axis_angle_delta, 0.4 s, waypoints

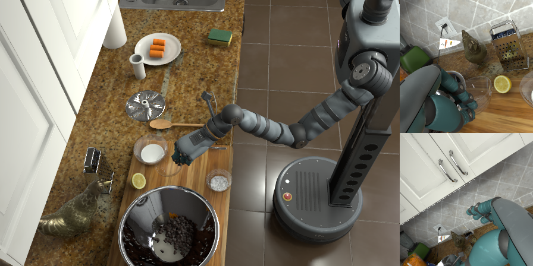R 315 -2 1488, 29 93 -23, 96 -27 13, 96, tips 15 -12 123, 21 106 124, 4 106 125, -13 107 122, -28 104 102. L 599 382 1092, 32 7 -94, -75 -59 -30, 0, tips 12 -38 125, 22 -49 125, 7 -51 126, -10 -43 56, -22 -41 51. Camera 418 1030 2169, 10 -57 -82, -99 -11 -4

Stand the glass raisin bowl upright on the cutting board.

right position: -0.1 -0.1 0.0; rotation: 0.41 -0.90 0.12 0.1
left position: -0.3 -0.3 -5.6; rotation: 0.35 -0.84 0.41 11.2; thumb: 1.0 -3.2 -1.5; index: -0.4 1.7 -0.8; middle: -0.2 1.6 -0.9; ring: 0.0 0.0 0.0; little: 0.0 0.0 0.0
